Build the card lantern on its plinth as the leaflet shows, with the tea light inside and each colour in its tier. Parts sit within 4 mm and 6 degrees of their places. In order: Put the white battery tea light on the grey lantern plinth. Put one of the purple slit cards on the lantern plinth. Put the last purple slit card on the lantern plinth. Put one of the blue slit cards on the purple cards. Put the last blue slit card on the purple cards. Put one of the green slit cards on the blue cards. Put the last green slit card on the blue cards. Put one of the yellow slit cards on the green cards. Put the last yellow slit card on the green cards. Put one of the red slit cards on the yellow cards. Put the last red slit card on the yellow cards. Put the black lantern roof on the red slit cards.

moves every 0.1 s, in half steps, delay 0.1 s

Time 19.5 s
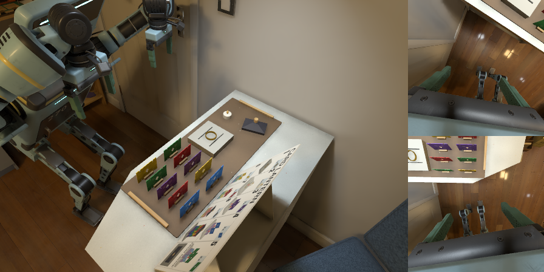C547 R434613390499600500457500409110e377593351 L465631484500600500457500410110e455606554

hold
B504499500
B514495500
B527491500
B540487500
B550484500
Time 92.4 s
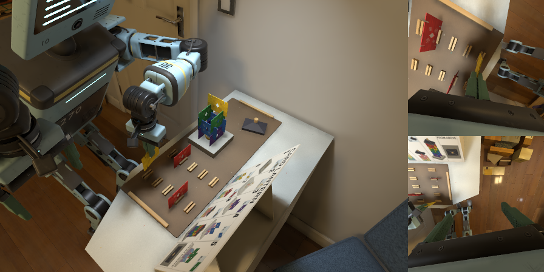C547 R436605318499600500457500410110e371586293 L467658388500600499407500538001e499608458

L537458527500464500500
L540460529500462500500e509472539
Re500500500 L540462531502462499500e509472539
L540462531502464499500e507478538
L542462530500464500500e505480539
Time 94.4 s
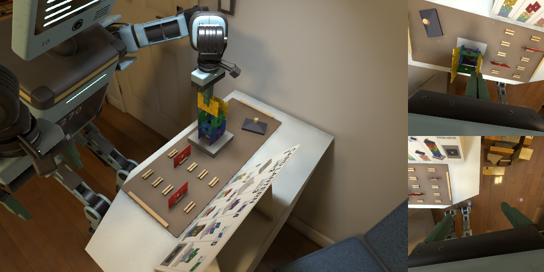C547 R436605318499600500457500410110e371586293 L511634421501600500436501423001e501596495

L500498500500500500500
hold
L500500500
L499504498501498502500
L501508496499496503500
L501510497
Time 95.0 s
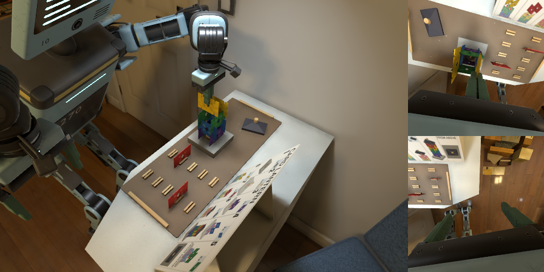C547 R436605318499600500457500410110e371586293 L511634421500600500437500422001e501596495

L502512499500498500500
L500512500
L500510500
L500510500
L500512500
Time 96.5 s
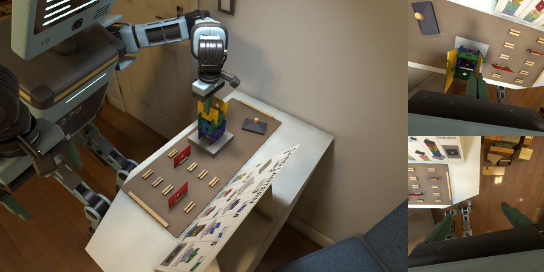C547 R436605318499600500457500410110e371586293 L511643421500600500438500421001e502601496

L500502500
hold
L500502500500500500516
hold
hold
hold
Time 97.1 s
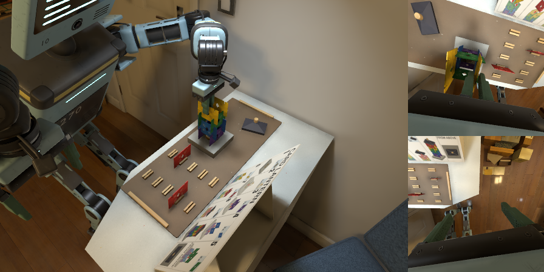C547 R436605318499600500457500410110e371586293 L511643421500600500438500421017e502601496

L500496500
L500480500500504500500
L497462499500510500500
L494454496500520500500
L490456491500528500500
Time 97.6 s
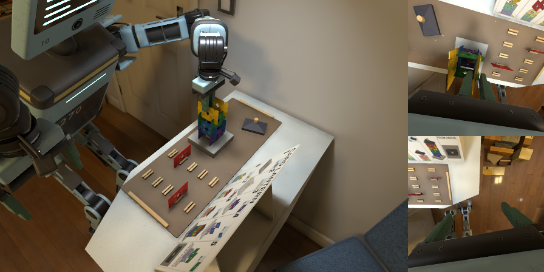C547 R436605318499600500457500410110e371586293 L511639421500600500435500424017e502599495

L483464482500534500500e497478480
L474476475500536500500
L471494470500536500500
L469508466500536500500
L470520468500536500500
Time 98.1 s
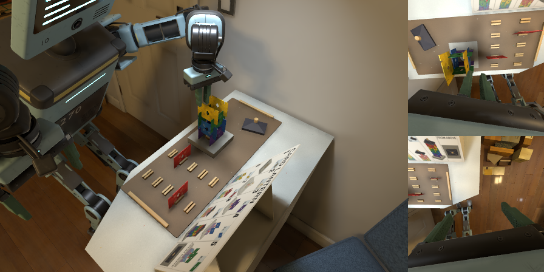C547 R436605318499600500457500410110e371585293 L505631414500600500413500450017e501595488

L471528472500536500500
L474532473500536500500
L474532475500536500500
L475534477500536500500e501512478
L478536478500536500500e502516480
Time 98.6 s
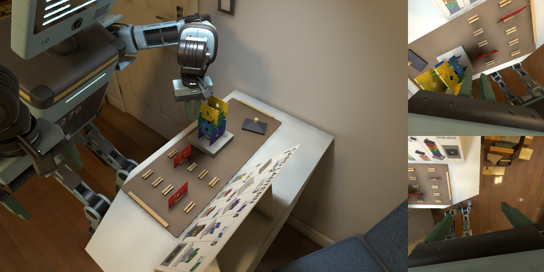C547 R436605318499600500457500410110e371586293 L497639407500600500401500483017e502600481

L480540479500536500500e502518480
L480540479500536500500
L481540481500536500500
L481540481500536500500
L483540481498536501500
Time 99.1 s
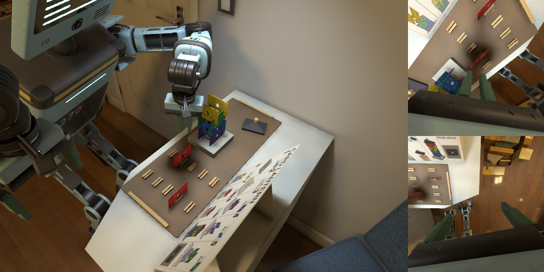C547 R436605318499600500457500410110e371586293 L492650401500600501402500518017e502605475

L481542483498536501500
L483542482500536500500
L483542482500534500500
L484540484500532500500
L487538487500532500500
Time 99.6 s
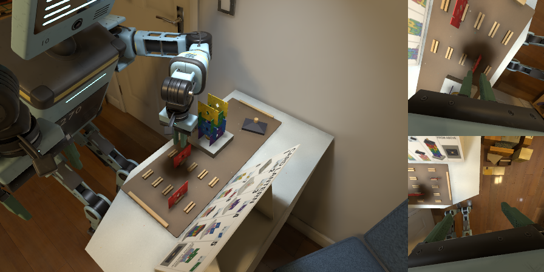C547 R436605318499600500457500410110e371586293 L487662396500600500413499550017e502612470

L490530489500524500500e498508488
L493518492499516498500
L497508497
L500504500500502500500
L500500500
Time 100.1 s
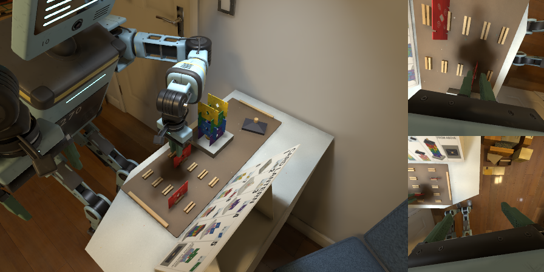C547 R436605318499600500457500410110e371586293 L485667394500600500423500564017e502614468

hold
hold
hold
L501520502
L501538502
L499540503
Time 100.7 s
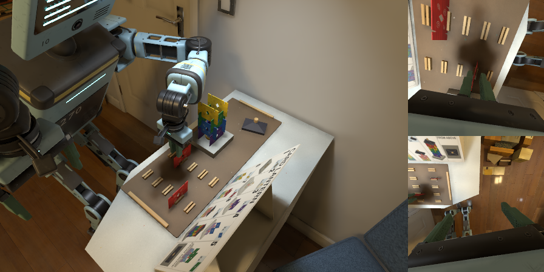C547 R436605318499600500457500410110e371586293 L485670394500600501423500564017e502616468

L498532501498500501500
L498518501
hold
L500500500
L500500500500500500483
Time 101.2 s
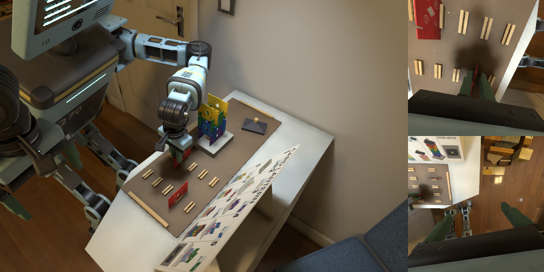C547 R436605318499600500457500410110e371586293 L485676394500600500423500564017e502619469

hold
hold
hold
L500496500
L500480500
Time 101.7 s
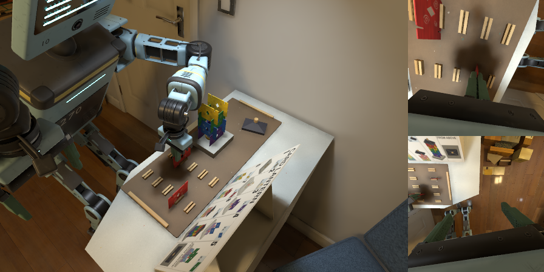C547 R436605318499600500457500410110e371586293 L485676394500600500423500564001e502619469

L500460500
L501438502
L503418501e499454498
L504404505e498446501
L506398511e497442510
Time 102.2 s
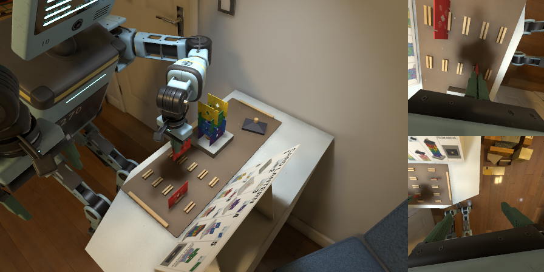C547 R436605318499600500457500410110e371586293 L485660394500600500423500564001e502609469

L512394517
L517396524
L525404536e493440530
L533410546e490430544
L542424560e487434561
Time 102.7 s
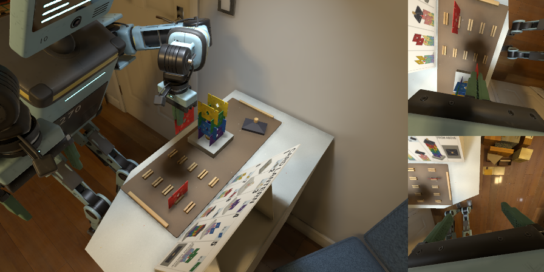C547 R436606317499600500457500410110e371586293 L490632401500600500423500564001e500592477

L548444572e491456571
L555474580e497490577
L555496579
L544510561
L528512539
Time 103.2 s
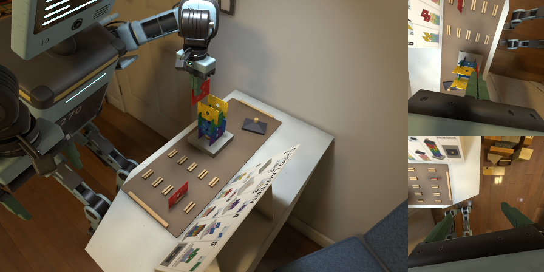C547 R436605318499600500457500410110e371586293 L503622422500600499423500564001e499589497

L513506519
L504502505
hold
hold
hold
L499504498502498499500
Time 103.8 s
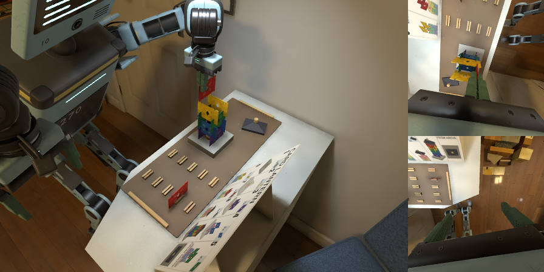C547 R436605318499600500457500410110e371586293 L506624425500600500423500564001e499590499

L499508498502496499500
L500512500
L500512500
L500510500
L500510500
